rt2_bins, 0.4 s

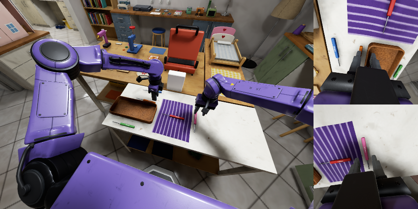R 509 -114 86, 0 0 -100, 3 -100 0, 36. L 533 165 97, 1 0 -100, -100 0 -1, 28. Base. Camera 120 22 597, 57 18 -80, 31 -95 0

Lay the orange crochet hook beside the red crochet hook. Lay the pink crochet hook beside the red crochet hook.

0 128 128 128 128 128 128 157 138 161 120 127 128 126 178 128 128 128
